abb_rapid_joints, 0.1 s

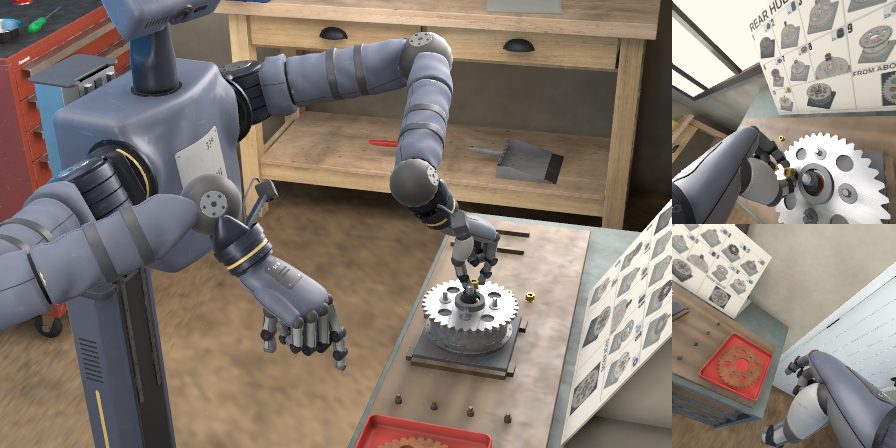R joints 116 81 -97 127 78 -77 48, 460 -323 1102, 0 0 -100, 100 0 0, 56, tips 15 -1 125, 15 95 126, 6 44 74, -10 40 65, -22 39 59. L joints 103 22 -110 102 70 -96 130, 543 119 971, 0 0 -100, -64 -77 0, 4, tips 15 -33 124, 16 -60 126, 6 -44 74, -10 -40 66, -22 -39 60. Torso joints 693. Base. Camera 939 -1207 1826, -38 79 -48, 91 42 -4
T_ROB_R: MoveAbsJ [116.1,80.7,-96.6,126.8,77.7,-77.1,47.7], vmax, fine, tool0;
T_ROB_R: g_MoveTo 55.9;
T_ROB_R: Set_thumb [15.2,-1.4,124.6];
T_ROB_R: Set_index [14.7,95.2,125.6];
T_ROB_R: Set_middle [6.3,43.9,73.8];
T_ROB_R: Set_ring [-9.9,39.8,65.4];
T_ROB_R: Set_little [-21.7,38.7,59.1];
T_ROB_L: MoveAbsJ [102.8,22.2,-110.5,102.4,69.6,-96.1,130.2], vmax, fine, tool0;
T_ROB_L: g_MoveTo 3.7;
T_ROB_L: Set_thumb [15.2,-33.0,124.1];
T_ROB_L: Set_index [16.0,-59.5,125.9];
T_ROB_L: Set_middle [6.1,-43.9,73.8];
T_ROB_L: Set_ring [-10.0,-40.0,66.2];
T_ROB_L: Set_little [-21.5,-38.6,59.9];
Set_torso [693.4];
Set_base [0.0,0.0,0.0];

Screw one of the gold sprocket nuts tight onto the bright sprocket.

T_ROB_R: MoveAbsJ [116.1,80.6,-96.6,126.9,77.7,-77.2,47.8], vmax, fine, tool0;
T_ROB_R: g_MoveTo 56.2;
T_ROB_R: Set_index [14.8,95.6,125.6];
T_ROB_R: Set_middle [6.4,43.6,73.1];
T_ROB_R: Set_ring [-9.9,39.9,65.6];
T_ROB_R: Set_little [-21.2,38.4,58.6];
T_ROB_L: MoveAbsJ [103.2,24.1,-110.9,105.0,67.0,-93.1,125.5], vmax, fine, tool0;
T_ROB_L: g_MoveTo 1.7;
T_ROB_L: Set_thumb [15.2,-32.0,124.1];
T_ROB_L: Set_index [16.0,-57.5,124.9];
T_ROB_L: Set_middle [6.1,-43.9,74.0];
T_ROB_L: Set_ring [-10.0,-40.1,65.5];
T_ROB_L: Set_little [-21.3,-38.6,60.0];
Set_base [0.0,-0.1,0.0];
